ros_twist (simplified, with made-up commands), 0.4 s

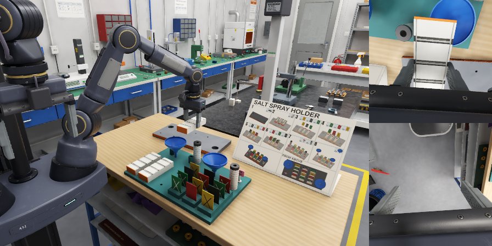R 376 -29 381, 0 0 -100, 0 100 0, 110. L 241 619 173, 0 0 -100, -100 -6 0, 55. Base. Camera 869 -176 601, -60 70 -39, 76 65 0

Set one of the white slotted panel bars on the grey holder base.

right_twist: {linear: {x: -0.001, y: 0.000, z: 0.000}, angular: {x: 0.00, y: 0.00, z: 0.00}}
right_gripper: {position: 0.110}
left_twist: {linear: {x: -0.064, y: 0.237, z: -0.049}, angular: {x: -0.01, y: 0.00, z: 0.05}}
left_gripper: {position: 0.045}
cmd_vel: {linear: {x: 0.000, y: 0.000}, angular: {z: 0.000}}
